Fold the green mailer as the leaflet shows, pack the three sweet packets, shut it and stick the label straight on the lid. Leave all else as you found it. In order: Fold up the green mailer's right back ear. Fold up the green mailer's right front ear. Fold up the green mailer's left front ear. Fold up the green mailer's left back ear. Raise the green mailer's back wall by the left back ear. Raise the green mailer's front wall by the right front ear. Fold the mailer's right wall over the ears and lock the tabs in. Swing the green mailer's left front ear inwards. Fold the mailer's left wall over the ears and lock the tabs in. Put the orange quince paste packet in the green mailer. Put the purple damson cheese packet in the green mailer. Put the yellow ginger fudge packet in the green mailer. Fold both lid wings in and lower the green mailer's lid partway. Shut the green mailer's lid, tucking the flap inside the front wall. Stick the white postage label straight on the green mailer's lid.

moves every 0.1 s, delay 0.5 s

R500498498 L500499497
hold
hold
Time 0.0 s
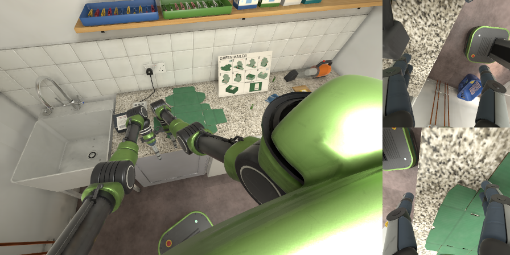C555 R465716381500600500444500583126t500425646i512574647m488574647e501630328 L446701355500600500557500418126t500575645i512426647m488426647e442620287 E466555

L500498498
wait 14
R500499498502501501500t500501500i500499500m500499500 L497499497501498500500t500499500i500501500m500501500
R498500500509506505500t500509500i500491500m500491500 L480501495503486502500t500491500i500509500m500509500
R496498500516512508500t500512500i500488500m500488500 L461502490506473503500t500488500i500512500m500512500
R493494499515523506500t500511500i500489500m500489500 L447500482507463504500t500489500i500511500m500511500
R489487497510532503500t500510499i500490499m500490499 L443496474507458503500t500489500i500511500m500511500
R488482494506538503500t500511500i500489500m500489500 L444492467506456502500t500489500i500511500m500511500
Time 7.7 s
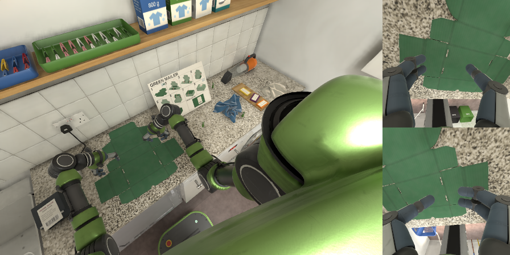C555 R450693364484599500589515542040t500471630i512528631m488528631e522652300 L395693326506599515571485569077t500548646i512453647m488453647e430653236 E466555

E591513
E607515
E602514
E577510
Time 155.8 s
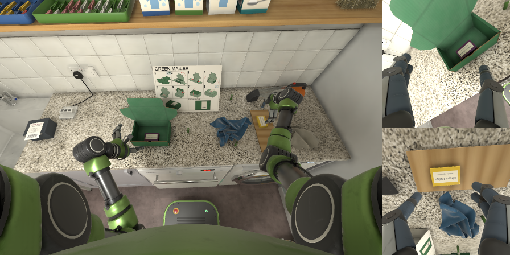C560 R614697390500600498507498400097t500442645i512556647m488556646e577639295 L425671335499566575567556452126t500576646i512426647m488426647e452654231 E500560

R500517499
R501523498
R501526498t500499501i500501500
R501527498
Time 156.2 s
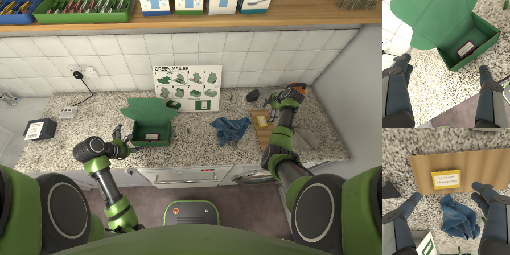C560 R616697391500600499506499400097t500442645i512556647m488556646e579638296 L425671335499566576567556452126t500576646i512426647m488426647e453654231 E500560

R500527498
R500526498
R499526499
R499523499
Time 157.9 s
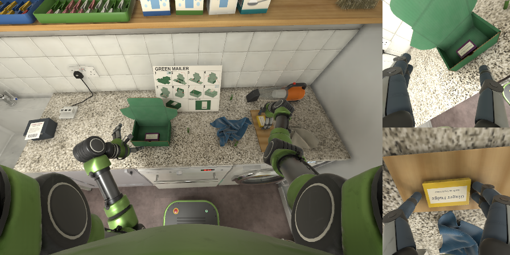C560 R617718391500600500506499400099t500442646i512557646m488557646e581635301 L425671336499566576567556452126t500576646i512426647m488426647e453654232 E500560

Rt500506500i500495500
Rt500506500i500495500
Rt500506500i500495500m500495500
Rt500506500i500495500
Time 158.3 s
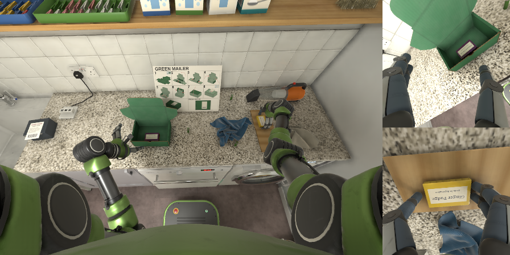C560 R617718391500600499506499400094t500444645i512555646m488554646e581635301 L425671336499566576567556452126t500576646i512426647m488426647e453654231 E500560

Rt500507501i500494500m500499500
hold
Ri500499500
Ri500496500m500495500
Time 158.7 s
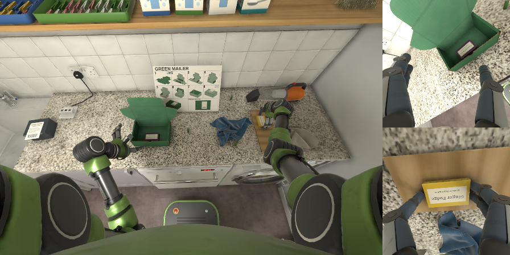C560 R617718391500600499506499400087t500448645i512551646m488553646e581635301 L425671336499566576567556452126t500576646i512426647m488426647e453654231 E500560

Rt500513500i500490501m500488501
Rt500521498i500484500m500482500
Rt500523498i500482500m500483500
Rt500523497i500481499m500483499
R499499497
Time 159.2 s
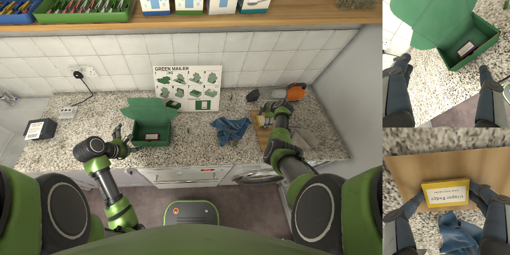C560 R617718391500600500506500400084t500450645i512550646m488552646e581635300 L425671336499566576567556452126t500576646i512426647m488426647e453654231 E500560

R499494497m500482500
R499482497t500522498i500480499
R500470498
R500472498
hold
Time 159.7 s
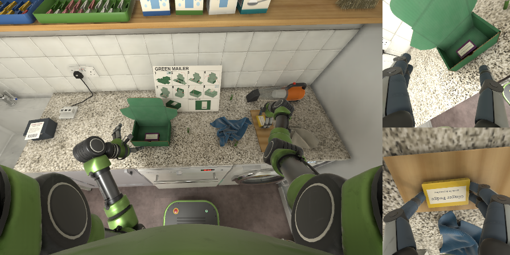C560 R617718391500600499506499400079t500453645i512549646m488549646e581635301 L425671336499566576567556452126t500576646i512426647m488426647e453654231 E500560

R499493499
hold
hold
hold
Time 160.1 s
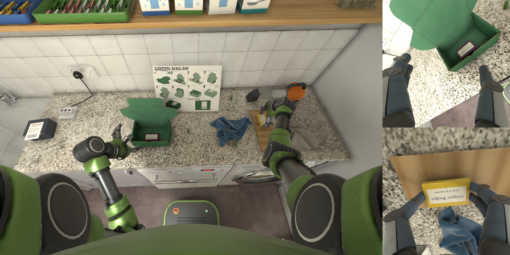C560 R616712390500600499506499400079t500453645i512549646m488549647e580637298 L425671335499566575567556452126t500576646i512426647m488426647e453654231 E500560

R477482492
R453467484500499500500
R431462477500496500500
R421465473500492500500
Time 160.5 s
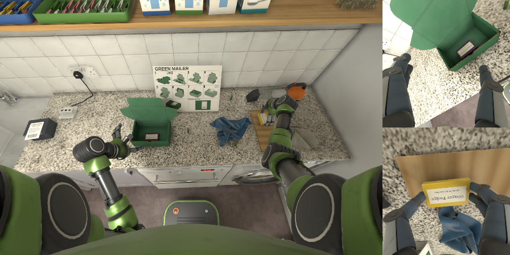C560 R616710391500600499506499400079t500453645i512549646m488549647e580637297 L425671335499566575567556452126t500576646i512426647m488426647e453654231 E500560

R417473472500487500500
R415480472499484501500
R415486472499481501500
R414489472499480501500
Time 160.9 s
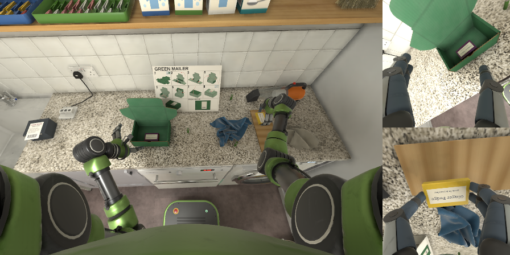C560 R608704388500600499507499400079t500453645i512549647m488549647e575641293 L425671335499566575567556452126t500576646i512426647m488426647e452654231 E500560

R414491471499478501500
R413492471500477501500
R412494472500477501500
R412495474500477501500
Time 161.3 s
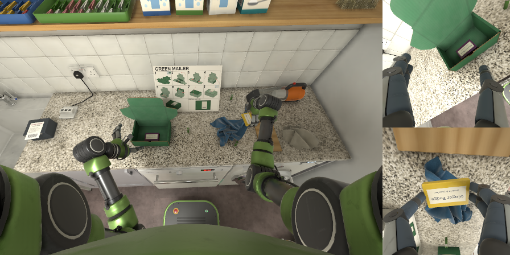C560 R582695380501600499521499402079t500453645i512549646m488549647e565649281 L425671336499566576567556452126t500576646i512426647m488426647e453654231 E500560

R411496476499476500500
R411496478499476500500
R411496481499475501500
R411496483500475501500
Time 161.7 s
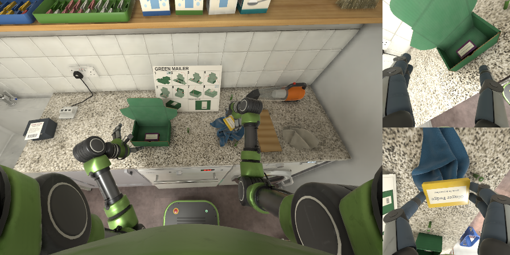C560 R554693371501600499544499410079t500453645i512549646m488549647e557653272 L425671336499566575567556452126t500576646i512426647m488426647e453654231 E500560

R410497486500474501500
R409497489500474501500
R409498492500474501500
R409498495500474501500
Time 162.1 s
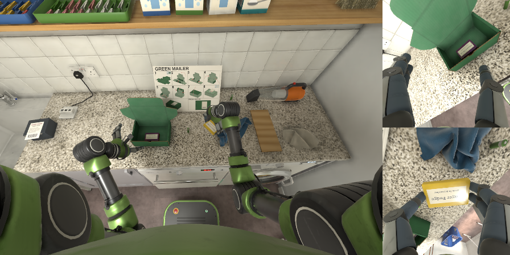C560 R525691364502600499566498425079t500453645i512549646m488549647e552654268 L425671336499566575567556452126t500576646i512426647m488426647e453654231 E500560

R408499498500474501500
R408500499500474501500
R409503500500474501500
R412507501500474501500
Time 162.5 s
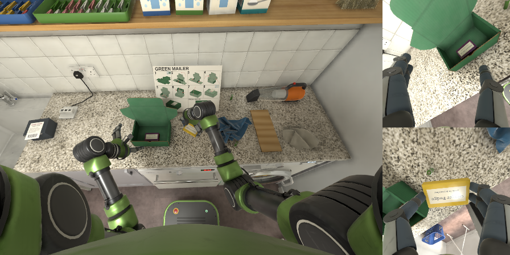C560 R496691360502600500585498447079t500453645i512549647m488549647e545652272 L425671336499566575567556452126t500576646i512426647m488426647e453654231 E500560

R425520503500478501500
R441534505500483501500
R462544504500489501500
R480547501
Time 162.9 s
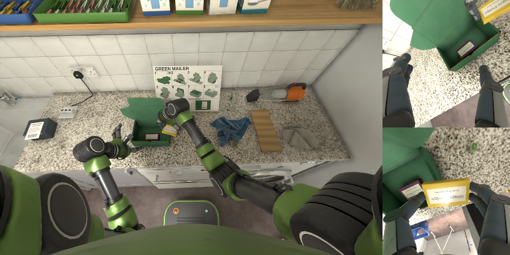C560 R466691359502600500596498473079t500453645i512549647m488549647e532646282 L425671336499566575567556452126t500576646i512426647m488426647e453654231 E500560

R494542500
R500532499
R502519499
hold
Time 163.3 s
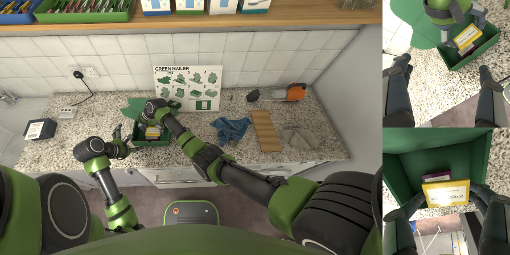C560 R443699361503600500600497497079t500453645i512549647m488549647e516634293 L425671335499566575567556452126t500576646i512426647m488426647e454654231 E500560

hold
hold
hold
R501501498t500514500i500487500m500489500
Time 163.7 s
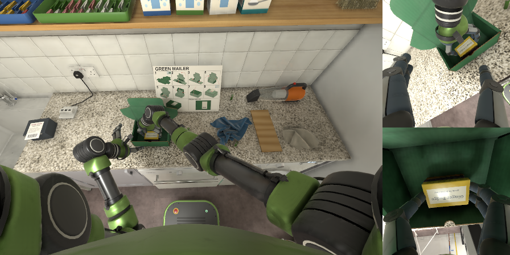C560 R439712361502600499600498500079t500453645i512549647m488549647e509625300 L425671335499566575567556452126t500576646i512426647m488426647e454654231 E500560

Rt500503500i500497500m500497500
Rt500499500i500501500m500501500
Rt500498500i500502500m500502500
Rt500497500i500503500m500503500
Rt500493500i500505500m500505500
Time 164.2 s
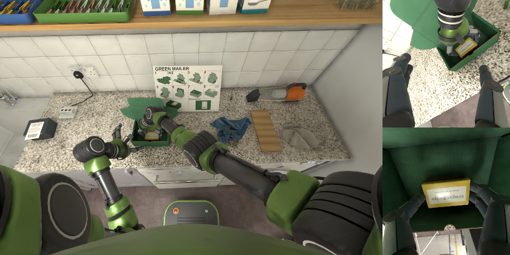C560 R439713361502600500600498500080t500453645i512549647m488549647e508623301 L425671336499566576567556452126t500576646i512426647m488426647e453654231 E500560

Rt500491500i500506500m500506500
Rt500494500i500503500m500503500
hold
Rm500499500
R501494499t500501500
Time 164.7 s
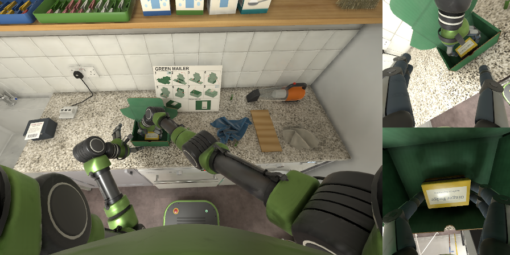C560 R439713361502600500600498500085t500450645i512552646m488552647e508623301 L425671336499566575567556452126t500576646i512426647m488426647e454654231 E500560

R501481499
R502466499
R502453499
R502444499
R502440499
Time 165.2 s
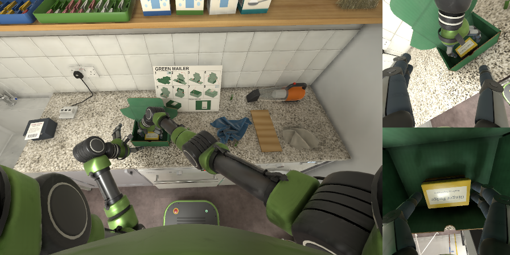C560 R439713361502600500600498500096t500443645i512556646m488556647e508623301 L425671335499566576567556452126t500576646i512426647m488426647e454654231 E500560

R501445499500500500500
R502462498
hold
hold
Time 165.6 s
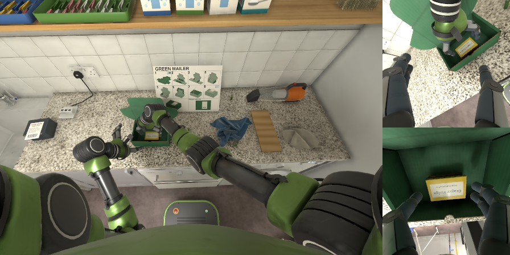C560 R439705361501600500600499500095t500443645i512556646m488556647e511628297 L425671335500566575567556452126t500576646i512426647m488426647e454654231 E500560

R501497499
hold
hold
hold
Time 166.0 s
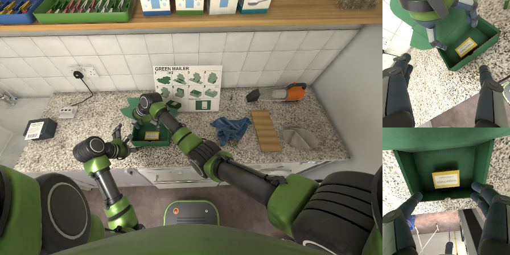C560 R439687361501600500600499500095t500444645i512556646m488556647e513631296 L425671336500566576567556452126t500576646i512426647m488426647e453654231 E500560

hold
R502499499
hold
hold
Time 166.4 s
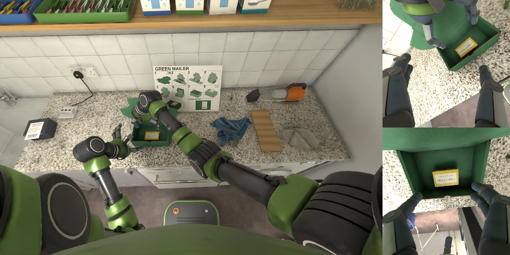C560 R439686361501600500600499500095t500444645i512556646m488556647e513631295 L425671335499566575567556452126t500576646i512426647m488426647e453654231 E500560

hold
R528497496505493499500t500503501i500498500m500499500 Lt500498500i500502500m500502500
R554494493510486497500t500512501i500490500m500490500 Lt500489500i500510500m500510500
R576492490514481496500t500513500i500488500m500488500 Lt500488500i500512500m500512500
R584491488515479495500t500511500i500488500m500488500 Lt500490499i500511500m500511500
R586491489515479494500t500511500i500488500m500488500 Lt500491499i500510500m500511500
R586491490515479494500t500510500i500488500m500488500 Lt500490500i500511500m500511500
R585492493515479494500t500504500i500498500m500498500 Lt500489500i500511500m500511500
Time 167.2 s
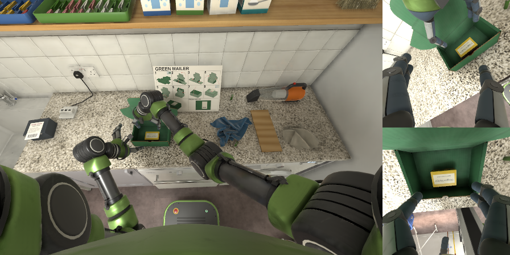C560 R444685361502600503600498504093t500445645i512555646m488555647e515632295 L426671335500566575567556452126t500574646i512427647m488428647e454654231 E500560

R585493495515479494500t500510498i500493499m500493499 Lt500489500i500510500m500511500
R585494499514480494500t500502500i500499500m500499500 Lt500489500i500511500m500511500
R586494503513481494500t500508498i500493499m500493499 Lt500489500i500511500m500511500
R585495509512482495500t500499501i500498501m500498501 Lt500489500i500511500m500512500
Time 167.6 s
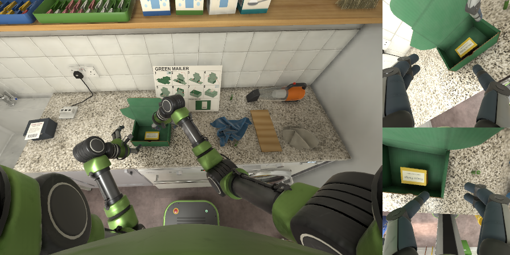C560 R469683358504598521596491526064t500460646i512541646m488541647e529645283 L425671336500566576567556452101t500560646i512442647m488442647e453654231 E500560

R584497514512484495500m500499500 Lt500489500i500511500m500510500
R583498519511485495500t500497501 Lt500494499i500505499m500505499
R582499522511486496500 Lt500498500m500503500
R582499525510486496500 Lt500494499i500505499m500505499
